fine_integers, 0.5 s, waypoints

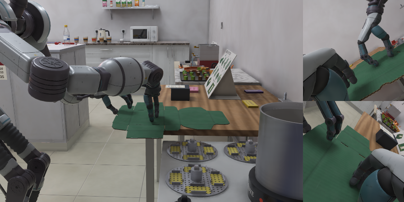R 733 -38 74, 6 0 -100, 8 100 1, 44, tips 21 26 153, 30 89 155, 6 90 155. L 582 77 73, 62 0 -78, -78 -1 -62, 45, tips 21 -24 154, 30 -90 155, 6 -90 155. Base. Camera 798 -1400 492, -5 97 -25, 100 5 -1
73317,-3800,7370,1288,30767,98,4358,2129,2567,15324,2971,8913,15461,595,9016,15452,58235,7729,7282,-18460,18228,-6465,4526,2128,-2425,15365,2965,-8977,15474,574,-9005,15450,0,0,0

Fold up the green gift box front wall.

73317,-4014,5072,1280,30789,205,4421,2135,2639,15395,2965,9206,15572,596,8967,15500,61616,8540,12246,-20991,17247,-7083,3387,2177,-2750,15282,2962,-8937,15447,578,-8957,15498,4,1,-2
